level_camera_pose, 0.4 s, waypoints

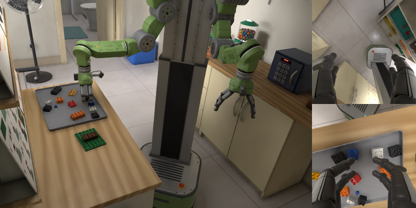R -301 717 1173, 1 100 -2, 30 -2 -96, 41, tips 18 -29 147, 18 29 147, -18 29 146, -18 -29 146. L 369 577 924, 0 100 0, -97 0 25, 126, tips 18 74 147, 18 -74 147, -18 -74 147, -18 74 147. Base. Camera 781, 4 53 85, 100 -7 0
R425679543501600498530498404041t500500500i500500500m500500500r500500500 L592644481500600500403500525126t500500500i500500500m500500500r500500500 B500500500

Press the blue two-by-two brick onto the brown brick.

R423682551500600500526500404041
